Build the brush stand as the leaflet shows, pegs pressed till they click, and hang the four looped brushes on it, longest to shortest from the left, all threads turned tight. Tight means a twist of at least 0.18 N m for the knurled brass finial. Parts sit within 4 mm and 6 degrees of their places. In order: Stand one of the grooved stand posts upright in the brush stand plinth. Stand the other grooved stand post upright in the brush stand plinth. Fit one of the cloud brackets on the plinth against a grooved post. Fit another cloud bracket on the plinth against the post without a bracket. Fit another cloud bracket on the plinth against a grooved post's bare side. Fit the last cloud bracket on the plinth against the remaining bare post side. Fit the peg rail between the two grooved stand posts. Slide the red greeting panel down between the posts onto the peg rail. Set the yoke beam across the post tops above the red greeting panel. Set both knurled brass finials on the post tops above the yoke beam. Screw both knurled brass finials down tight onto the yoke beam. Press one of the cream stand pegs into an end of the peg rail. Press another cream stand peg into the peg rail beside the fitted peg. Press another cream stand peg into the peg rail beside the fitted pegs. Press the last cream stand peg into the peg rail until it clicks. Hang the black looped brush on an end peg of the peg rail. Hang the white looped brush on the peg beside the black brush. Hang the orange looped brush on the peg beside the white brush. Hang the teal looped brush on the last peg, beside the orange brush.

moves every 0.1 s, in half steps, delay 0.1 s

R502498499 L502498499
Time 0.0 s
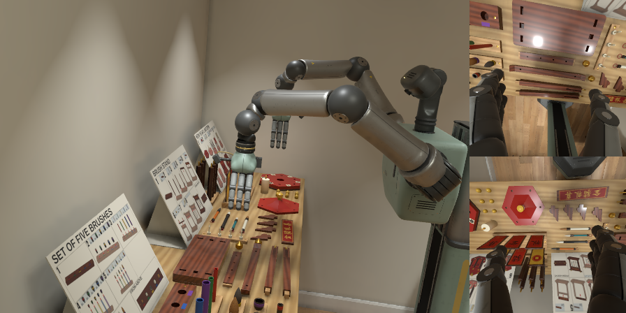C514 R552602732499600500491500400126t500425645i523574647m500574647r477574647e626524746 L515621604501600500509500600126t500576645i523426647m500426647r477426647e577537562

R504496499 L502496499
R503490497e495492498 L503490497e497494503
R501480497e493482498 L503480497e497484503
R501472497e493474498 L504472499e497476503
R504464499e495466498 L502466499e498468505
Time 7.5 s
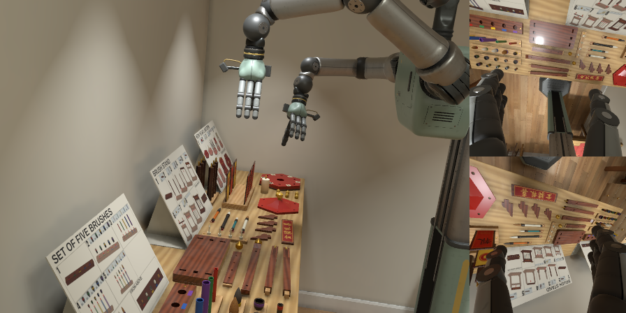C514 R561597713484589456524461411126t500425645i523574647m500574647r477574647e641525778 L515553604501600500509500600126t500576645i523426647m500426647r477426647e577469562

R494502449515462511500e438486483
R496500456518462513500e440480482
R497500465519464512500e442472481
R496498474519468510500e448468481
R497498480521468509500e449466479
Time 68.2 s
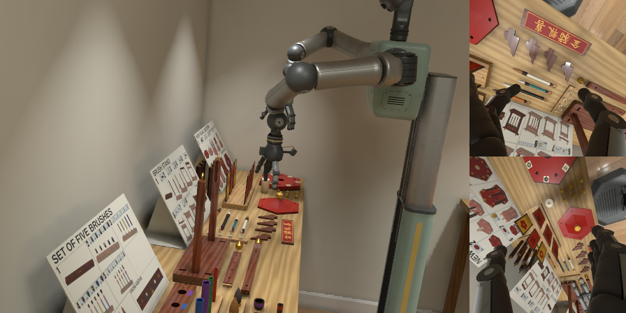C514 R554594793483598503586516452126t500425645i523574647m500574647r477574647e612495843 L545634692499600497526497404088t500557645i523397629m500452646r477398629e555528630

L515524533501470502500t500491500m500512488e496522534
L515524533501468504500t500491499m500505493e496522536
L515524535503468503500t500491496m500504493e499524530
L515524535503468501500t500491493m500502495
L513524534503470501500t500491490
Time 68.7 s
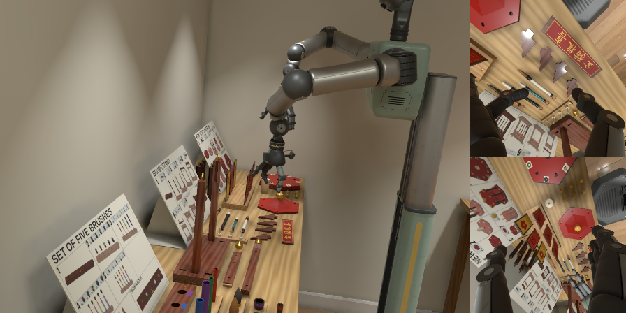C514 R554594794483598503586516452126t500425645i523574647m500574647r477574647e612495843 L548641702498600498553499415063t500545643i523397629m500465635r477398629e554535638

L513524534503470501500t500493492m500501498
L515524533503470501500t500496494
L515524533503470501500t500498496
L515524533505468502500t500498496
L515524533505468502500t500499502i500501501m500504499r500501501
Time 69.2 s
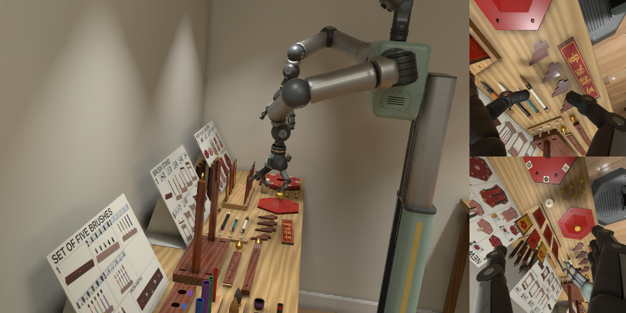C514 R554594794483598503586516452126t500425645i523574647m500574647r477574647e612495843 L551648712498600499575501434051t500536633i523397629m500467632r477398629e555543647

L515524533503468501500t500502502i500500501m500501500r500499500
L513522534503470501500t500500501m500501500
L515524535503470501500t500499497m500498500
L514526531503472501500e510522533
L512532527503474501500i500499499
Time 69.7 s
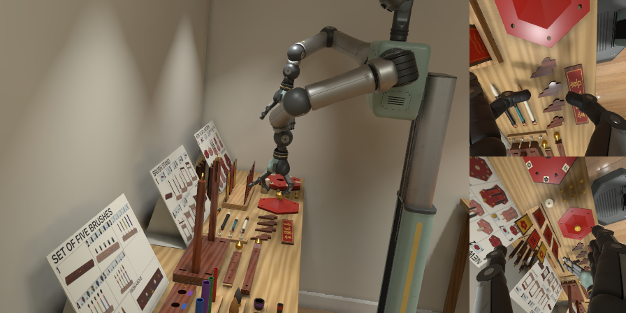C514 R554594794483598502586516452126t500425645i523574647m500574647r477574647e612495843 L554655722497600500591503459049t500535632i523398630m500468632r477398630e558551654

L508544521503480501500
L507554512503486501500
L504550505
L502538499
L501522497
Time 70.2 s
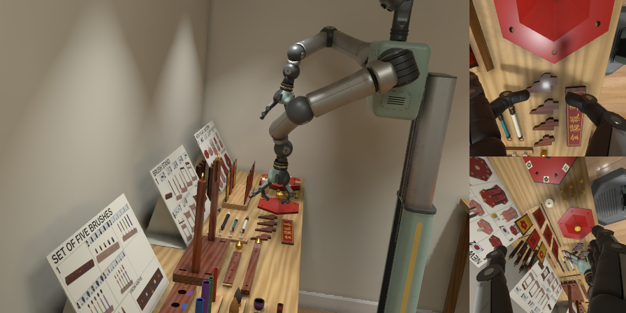C514 R554594794483598502586516452126t500425645i523574647m500574647r477574647e612495843 L556668726497600501596503472050t500534630i523399630m500467632r477398630e562559661

hold
hold
hold
L499512492
L497528486
L498536488e507512512
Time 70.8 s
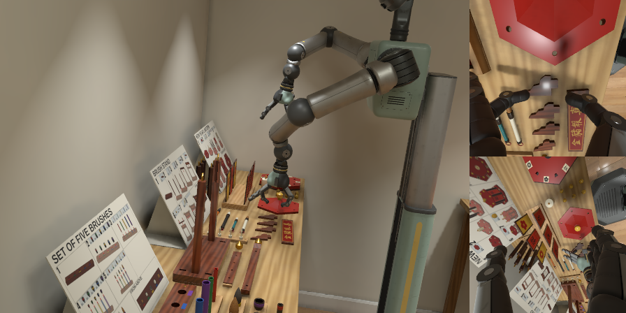C514 R554594794483598502586516452126t500425645i523574647m500574647r477574647e612495843 L555671726496600501596504472050t500534630i523399630m500467632r477398630e563561661

L500536494500502500500
L501538497
L502534499
L502520499
hold
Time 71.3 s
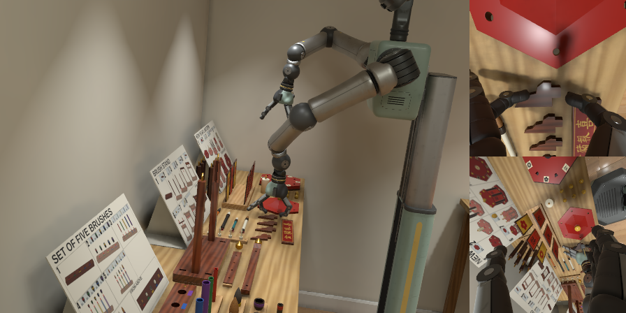C514 R554594794483598502586516452126t500425645i523574647m500574647r477574647e612495843 L555681724497600501596503471050t500534630i523399630m500467632r477398630e566565664

hold
hold
L501500497
L501504497
L501508497
